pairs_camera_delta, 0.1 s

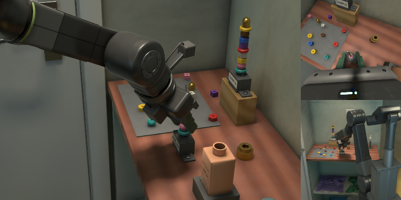R 67 45 982, 41 51 76, 69 38 -62, 31. Camera 1468, 0 -86 -51

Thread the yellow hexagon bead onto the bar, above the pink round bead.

position x=-4 y=+0 z=-3 rotation rx=+0.0 ry=+0.0 rz=-0.1
